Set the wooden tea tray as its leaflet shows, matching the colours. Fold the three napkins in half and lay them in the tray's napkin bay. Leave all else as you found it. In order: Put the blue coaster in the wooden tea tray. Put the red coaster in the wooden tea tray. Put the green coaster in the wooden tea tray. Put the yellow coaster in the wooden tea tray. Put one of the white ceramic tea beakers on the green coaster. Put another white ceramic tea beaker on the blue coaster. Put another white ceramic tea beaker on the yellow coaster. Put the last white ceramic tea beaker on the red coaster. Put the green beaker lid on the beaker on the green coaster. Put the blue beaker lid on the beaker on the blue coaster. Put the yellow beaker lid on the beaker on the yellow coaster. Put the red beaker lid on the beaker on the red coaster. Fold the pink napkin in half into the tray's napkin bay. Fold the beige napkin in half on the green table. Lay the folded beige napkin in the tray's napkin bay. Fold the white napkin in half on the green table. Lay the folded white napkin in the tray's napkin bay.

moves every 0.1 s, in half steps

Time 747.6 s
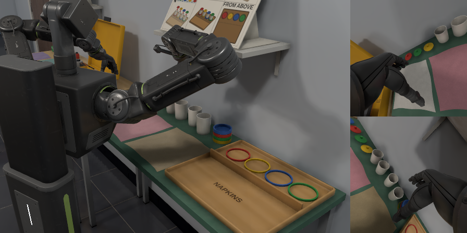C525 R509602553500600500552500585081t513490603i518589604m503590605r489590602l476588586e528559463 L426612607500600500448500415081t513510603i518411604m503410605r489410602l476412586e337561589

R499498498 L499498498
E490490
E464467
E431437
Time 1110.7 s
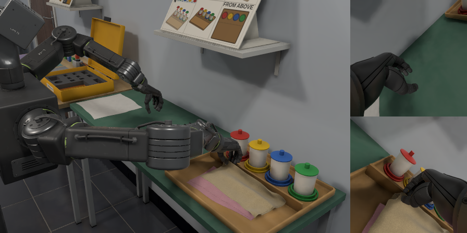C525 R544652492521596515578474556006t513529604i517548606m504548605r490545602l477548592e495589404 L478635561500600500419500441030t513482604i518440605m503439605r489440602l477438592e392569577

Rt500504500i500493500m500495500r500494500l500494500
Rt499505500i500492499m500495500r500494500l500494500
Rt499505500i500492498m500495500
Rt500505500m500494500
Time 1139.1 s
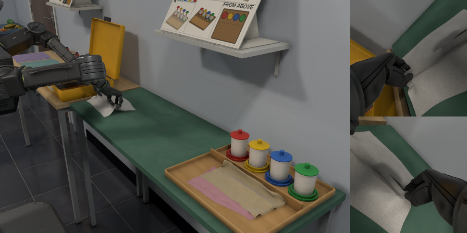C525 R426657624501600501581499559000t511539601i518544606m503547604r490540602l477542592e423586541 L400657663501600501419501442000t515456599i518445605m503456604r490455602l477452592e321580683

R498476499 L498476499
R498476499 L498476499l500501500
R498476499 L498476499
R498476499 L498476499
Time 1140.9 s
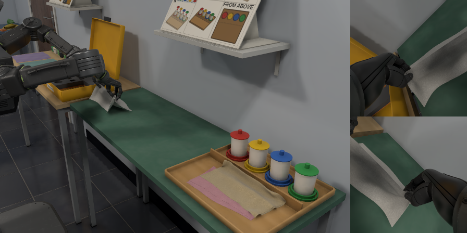C525 R426646625501600500581499559000t511539601i518544606m503547604r490540602l477542592e422581538 L400646663501600500419501442000t515456599i518446605m504456604r490455602l477453592e317575683

R498460499 L495460496e494476495
R498456499 L495458498
R498456499e495476498 L495456498
R500456500e494474495 L495456498
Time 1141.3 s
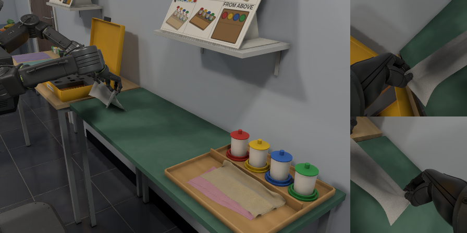C525 R426638625500600500581500559000t511539601i518544606m503547604r490540602l477542592e421578538 L399638662501600500419500442000t515456599i518446605m504456604r490455602l477453592e316571683

R500456500 L495456498
R500458500 L495456496
R498456499 L495456496
R498458499 L495458496499498502500
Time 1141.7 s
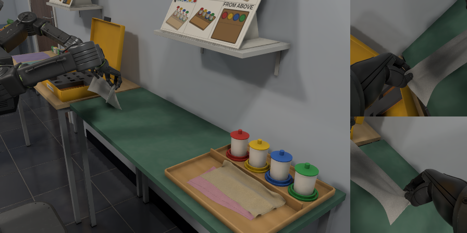C525 R426632625500600500581500559000t511539601i518544606m503547604r490540602l477542592e420574537 L399632662501600500419500442000t515456599i518446605m504456604r490455602l477453592e314568682

R498456499 L495456496
R498456499 L495458498
R498456499 L495456498
R498456499 L496456498
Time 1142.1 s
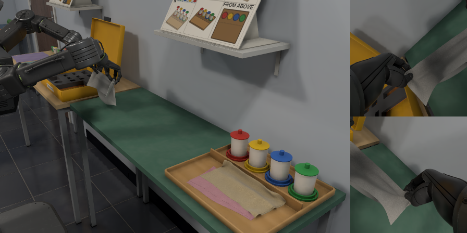C525 R426626625500600499581500559000t511539601i518544606m503547604r490540602l477542592e419571536 L398626662500600499419499441000t515456599i518446605m504456604r490455602l477453592e312565682

R498462499e491476500 L497460497e495480491
R498468499e491476500 L497468497
R500478500e492478499 L497478497
L496488498
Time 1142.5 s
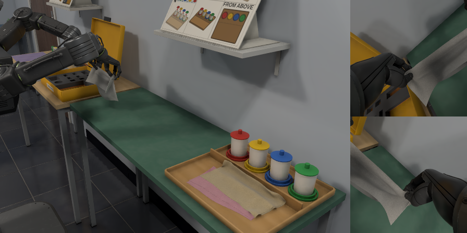C525 R426620625500600500581500559000t511539601i518544606m503547604r490540602l477542592e418568536 L398620661500600499419499441000t515456599i518446605m504456604r490455602l477453592e311562681

hold
hold
hold
R497498497
hold
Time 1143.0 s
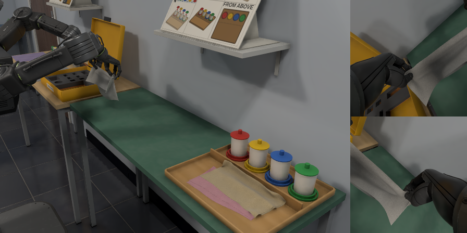C525 R426620625500600499581500559000t511539601i518544606m503547604r490540602l477542592e418567536 L398620661500600499419499441000t515456599i518446605m504456604r490455602l477453592e311562681

hold
R498498499
hold
R498498499 L497498497
R492496494 L492496494
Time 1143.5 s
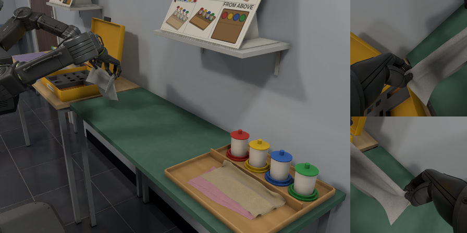C525 R426620625500600499581500559000t511539601i518544606m503547604r490540602l477542592e417567536 L398620661500600499419499441000t515456599i518446605m504456604r490455602l477453592e311562681

R483492488e494486493 L485492489
R475488482e488472488 L478488486
R470486478e487472485 L473486481502500501500
R465484476e489478484 L470486478
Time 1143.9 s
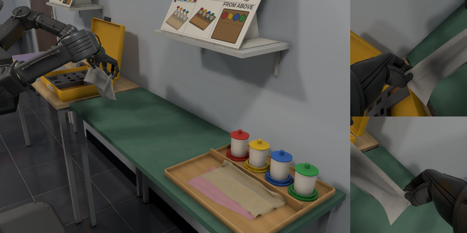C525 R424619623500600500581500559000t511539601i518544606m503547604r490540602l477542592e416564534 L396619660500600499419500441000t515456599i518446605m504456604r490455602l477453592e309561681

R465484476e492484483 L470486478
R469486477e491482485 L474486480
R474488480501502503500e490482487 L477488483500502500500
R482492486 L483492488
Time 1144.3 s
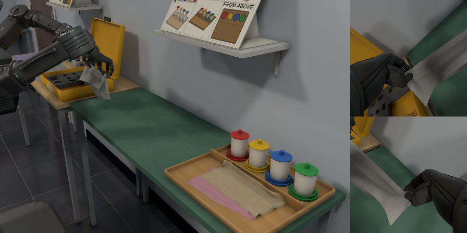C525 R418617619500600500581500559000t511539601i518544606m503547604r490540602l477542592e415561531 L391617656500600500419500441000t515456599i518446605m504456604r490455602l477453592e307559680

hold
R495498496500500500500
R496498498
L498498499
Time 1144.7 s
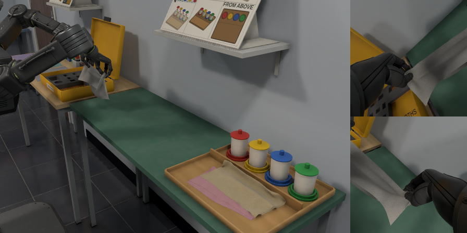C525 R417616618500600500581500558000t511539601i518544606m503547604r490540602l477542592e414560530 L390616656500600500419500442000t515456599i518446605m504456604r490455602l477453592e306559681

hold
hold
hold
hold
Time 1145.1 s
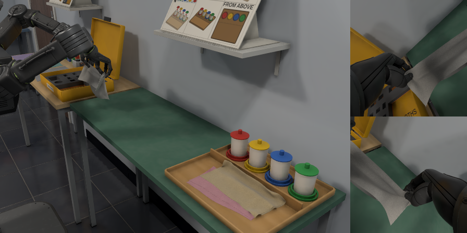C525 R417616618500600500581500558000t511539601i518544606m503547604r490540602l477542592e414560530 L390616656500600500419500442000t515456599i518446605m504456604r490455602l477453592e306559681

hold
hold
B500499500
B500495500
B500490500
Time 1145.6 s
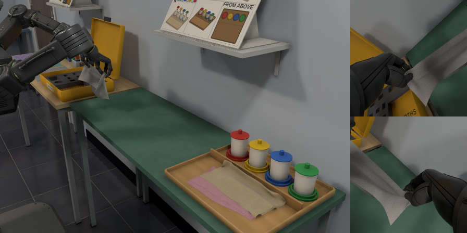C525 R418616618500600500581500558000t511539601i518544606m503547604r490540602l477542592e414560530 L391616655500600500419500442000t515456599i518446605m504456604r490455602l477453592e307559680

B500485500
B500479500
B500474500
B500469500
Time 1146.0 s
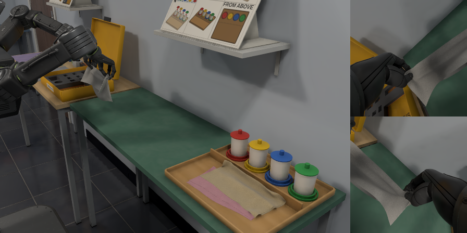C525 R423616610500600500581500558000t511539601i518544606m503547604r490540602l477542592e419560523 L396616647500600500419500442000t515456599i518446605m504456604r490455602l477453592e312559673

B500464500
B500459500
B500455499
B500451499
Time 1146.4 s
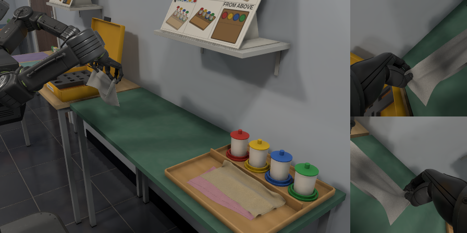C525 R434616595500600500581500558000t511539601i518544606m503547604r490540602l477542592e430560509 L407616632500600500419500442000t515456599i518446605m504456604r490455602l477453592e322559659

B500447500
B500443500
B500440500
B500437500
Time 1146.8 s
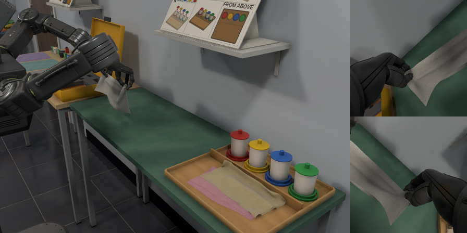C525 R449616575500600500581500558000t511539601i518544606m503547604r490540602l477542592e444560489 L422616612500600500419500442000t515456599i518446605m504456604r490455602l477453592e336559640

B500435499
B500432499
B500430500
B500428500
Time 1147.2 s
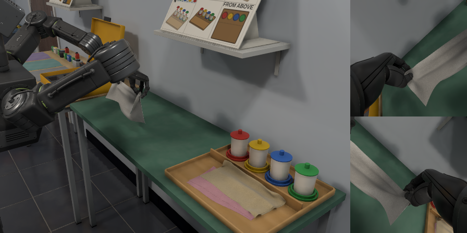C525 R464616554500600500581500558000t511539601i518544606m503547604r490540602l477542592e461560466 L437616591500600500419500442000t515456599i518446605m504456604r490455602l477453592e353559616

B500427499
B500426499
B500426500
B500426500
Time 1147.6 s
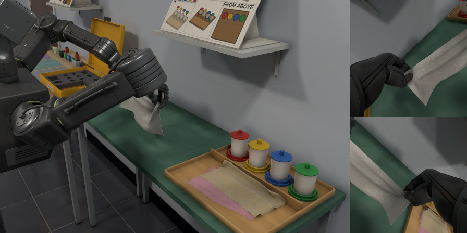C525 R485616524500600500581500558000t511539601i518544606m503547604r490540602l477542592e479560440 L459616562500600500418500442000t515456599i518446605m504456604r490455602l477453592e372559590

B500426500
B501427500
B501428500
B500430499
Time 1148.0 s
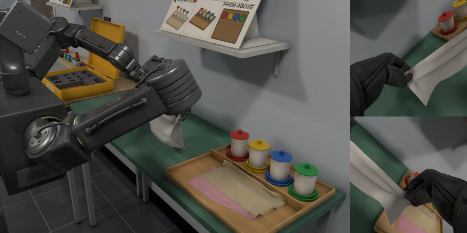C525 R502616502500600500581500558000t511539601i518544606m503547604r490540602l477542592e498560414 L475616539500600500418500442000t515456599i518446605m504456604r490455602l477453592e391559565

B499432499
B500434500
B500436500
B500439500
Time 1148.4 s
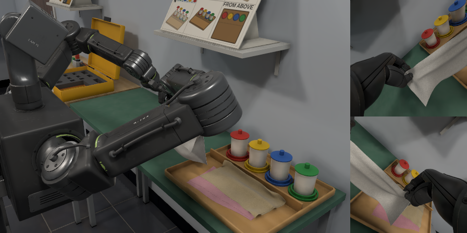C525 R521616475500600500582500558000t511539601i518544606m503547604r490540602l477542592e515560391 L494616513500600500418500442000t515456599i518446605m504456604r490455602l477453592e408559541

B500442499
B500446499
B500450500
B500454500
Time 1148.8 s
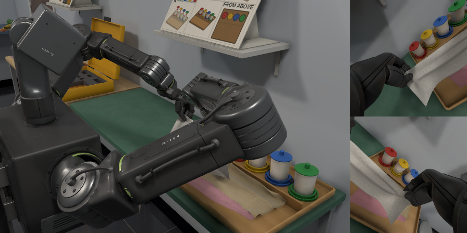C525 R534616457500600500582500558000t511539601i518544606m503547604r490540602l477542592e529560371 L507616494500600500418500442000t515456599i518446605m504456604r490455602l477453592e422559522

B500459500
B500464500
B500468500
B500473500
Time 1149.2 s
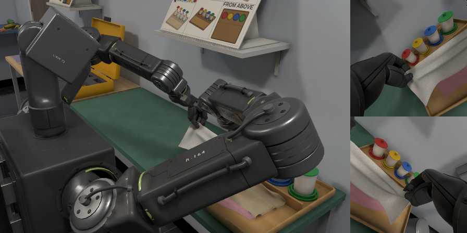C525 R542616445500600500582500558000t511539601i518544606m503547604r490540602l477542592e538560358 L515616483500600500418500442000t515456599i518446605m504456604r490455602l477453592e431559509

B500478500
B500483500
B500488500
B500494500
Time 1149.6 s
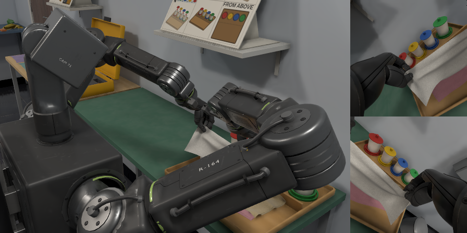C525 R547616439500600500582500558000t511539601i518544606m503547604r490540602l477542592e543560352 L520616476500600500418500442000t515456599i518446605m504456604r490455602l477453592e436559503

hold
hold
hold
hold
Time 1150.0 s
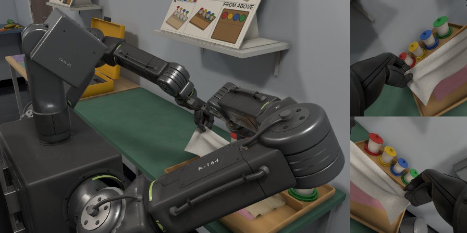C525 R547616439500600500582500558000t511539601i518544606m503547604r490540602l477542592e543560351 L520616477500600500418500442000t515456599i518446605m504456604r490455602l477453592e436559502

hold
hold
R495504496 L495504496
R492510494 L490510493
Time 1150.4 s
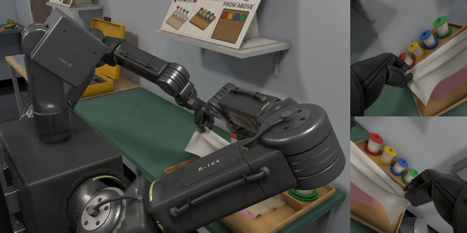C525 R546616439500600500582500558000t511539601i518544606m503547604r490540602l477542592e543560351 L520616476500600500418500442000t515456599i518446605m504456604r490455602l477453592e436559502

R488516493 L487516490
R487518490500498500500 L485518489
R485520489 L485520489500498500500
R485520489 L485520489
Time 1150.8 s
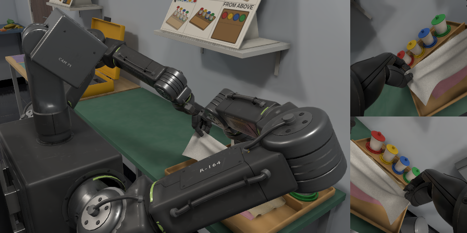C525 R545619437500600500581500558000t511539601i518544606m503547604r490540602l477542592e543561351 L518619475500600500419500442000t515456599i518446605m504456604r490455602l477453592e436560503

R486522492 L485520489
R486522492 L486520492
R488522493 L488522493
R490522493 L490522493
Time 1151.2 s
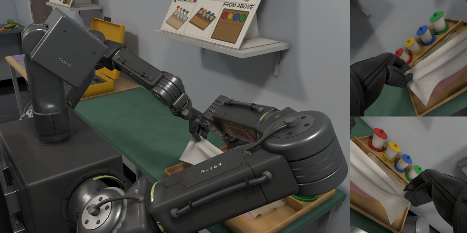C525 R543623436500600500581500558000t511539601i518544606m503547604r490540602l477542592e544562351 L516623474500600500419500442000t515456599i518446605m504456604r490455602l477453592e436561503

R493522495 L492524494
R495524496 L493524495
R497524497 L495524496
R496526498 L496524498
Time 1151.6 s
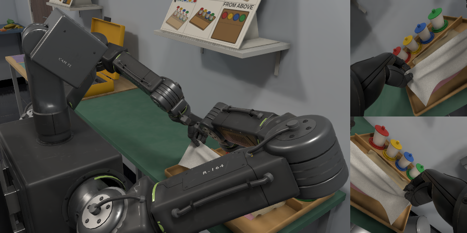C525 R542627436500600500581500558000t511539601i518544606m503547604r490540602l477542592e545564351 L515627473500600500419500442000t515456599i518446605m504456604r490455602l477453592e437563504

R500524500 L500524500
R502524501e502506510 L502524501e511508500
R505522504 L505524504e511506500
R507522505 L505522504
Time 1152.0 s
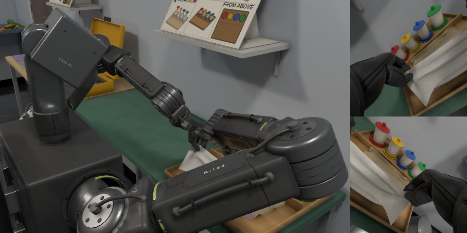C525 R543631436500600500581500558000t511539601i518544606m503547604r490540602l477542592e546565352 L516631473500600500419500442000t515456599i518446605m504456604r490455602l477453592e438564504

R507522505 L507522505
R507522505 L508522506
R507522505 L508522506
R507522505 L507524505501500498500
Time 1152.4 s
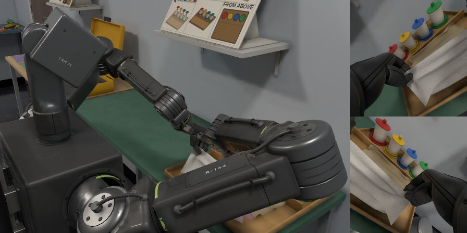C525 R544635437500600500581500559000t511539601i518544606m503547604r490540602l477542592e546567354 L517635475500600500419500442000t515456599i518446605m504456604r490455602l477453592e440566504

R507524503 L505524504
R507524503501500498500 L505524504
R505524502 L505522504
R505522504 L505522504
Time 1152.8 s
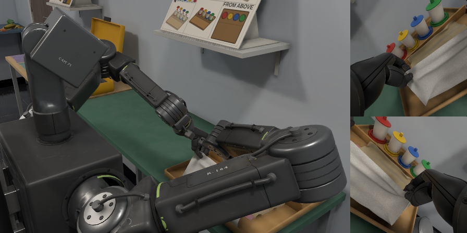C525 R546639438500600500581500558000t511539601i518544606m503547604r490540602l477542592e547569355 L518639476500600500419500442000t515456599i518446605m504456604r490455602l477453592e442568505

L504514502
hold
hold
R498500499 L498500499
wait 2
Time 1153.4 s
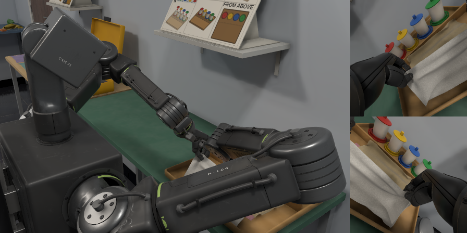C525 R546640439500600500581500558000t511539601i518544606m503547604r490540602l477542592e548570356 L519640476500600500419500442000t515456599i518446605m504456604r490455602l477453592e443569505

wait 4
R499504497 L500504500
R499508497 L500508500
R501514498 L502514501
R500516500 L502516501
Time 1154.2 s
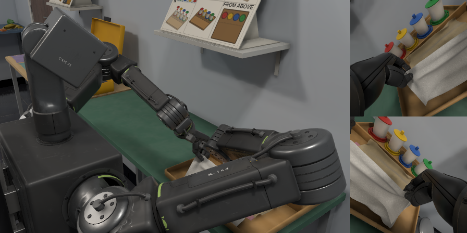C525 R546642438500600500581500559000t511539601i518544606m503547604r490540602l477542592e548571356 L519642476500600500419500442000t515456599i518446605m504456604r490455602l477453592e443570505

R500516500 L502516501
R500516500498498499500 L502516501
R501516498 L503516499
R499516497 L503516499
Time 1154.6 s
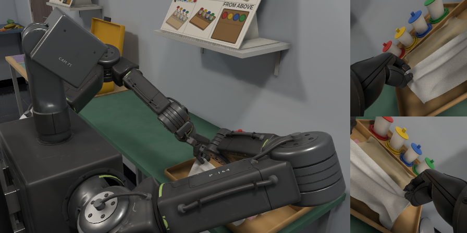C525 R546644439500600500581500559000t511539601i518544606m503547604r490540602l477542592e549573357 L520644476500600500419500442000t515456599i518446605m504456604r490455602l477453592e444572505

R499516497500500500500 L502516501500498500500
R501514498 L502514501e511504496
R501510498 L500510500
hold
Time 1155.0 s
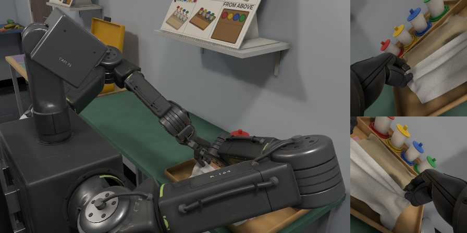C525 R547647438500600500581500559000t511539601i518544606m503547604r490540602l477542592e549574357 L520647476500600500419500441000t515456599i518446605m504456604r490455602l477453592e445573505

hold
hold
hold
R496492498 L498492499
R496484498 L496484498
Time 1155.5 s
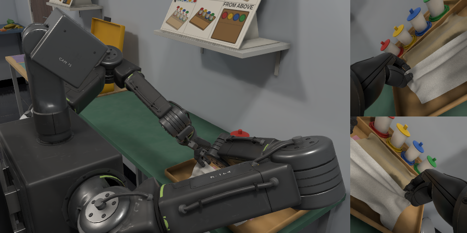C525 R547647438500600500581500559000t511539601i518544606m503547604r490540602l477542592e549574357 L520647476500600500419500441000t515456599i518446605m504456604r490455602l477453592e446573505

R495476498e495482498 L495478496
R495474498 L495474496
R495472498 L495472496500502500500
R495472498 L493472495
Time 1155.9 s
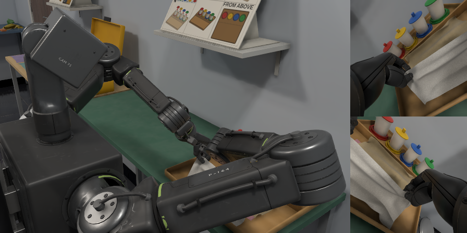C525 R546643438500600500581500559000t511539601i518544606m503547604r490540602l477542592e548572356 L520643476500600500419500441000t515456599i518446605m504456604r490455602l477453592e444571505

R493474495 L493476495
R492478494 L490478493
R488484493 L488484493
R487490490 L487488490
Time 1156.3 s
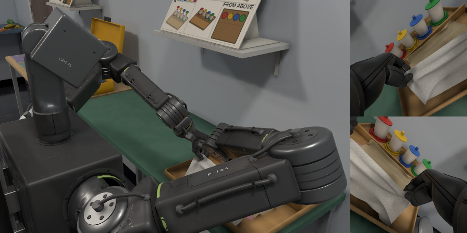C525 R545640437500600500581500559000t511539601i518544606m503547604r490540602l477542592e548570355 L519640475500600500419500442000t515456599i518446605m504456604r490455602l477453592e443569505

R485492489 L485494489
R483496488500502500500 L485496489
R483498488 L485500489
R487502490 L488504493
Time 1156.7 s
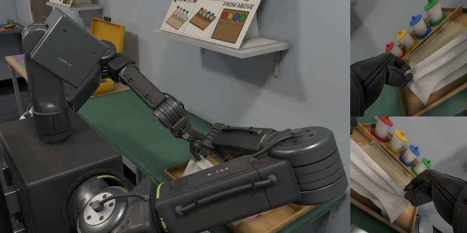C525 R543639436500600500581500559000t511539601i518544606m503547604r490540602l477542592e547569354 L517639474500600500419500442000t515456599i518446605m504456604r490455602l477453592e442569505

R490506493 L493510495
R493512495 L496514498
R496514498 L498516499
R498516499 L500514500e508504497
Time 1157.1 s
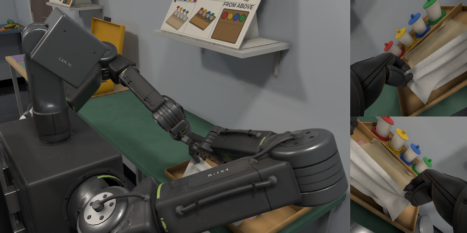C525 R542641435500600500581500558000t511539601i518544606m503547604r490540602l477542592e548570354 L516642473500600500419500442000t515456599i518446605m504456604r490455602l477453592e442570505

R502514501 L504514502
R504514502 L507512505
R505514504 L508512506
R507514505e502504510 L508512508
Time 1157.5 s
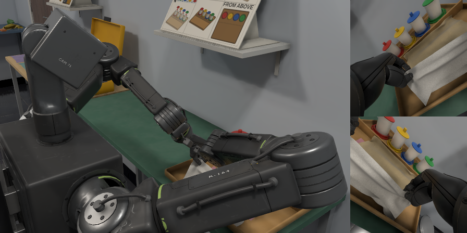C525 R543643435500600500581500558000t511539601i518544606m503547604r490540602l477542592e548572355 L517644474500600500419500442000t515456599i518446605m504456604r490455602l477453592e443570505

R507514505 L508512508
R507512505 L507510505
R505508502 L505508502
R502504501
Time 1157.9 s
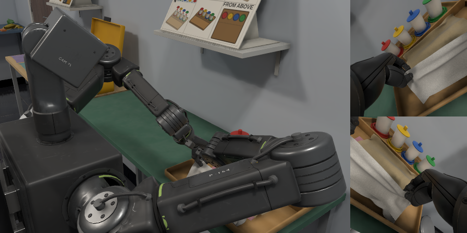C525 R544645436500600499581500558000t511539601i518544606m503547604r490540602l477542592e549572356 L519646475500600500419500442000t515456599i518446605m504456604r490455602l477453592e444571505

hold
R498500499
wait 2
R503502503 L503502503
R507504505 L507504505
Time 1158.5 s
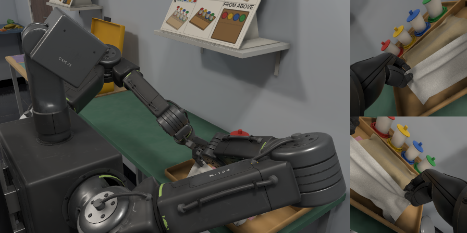C525 R544646437500600500581500558000t511539601i518544606m503547604r490540602l477542592e549573357 L519646475500600500419500442000t515456599i518446605m504456604r490455602l477453592e445572505

R510508507 L509508508
R512508507 L511508509
R511510509502498501500 L513510510
R511510509 L513510510
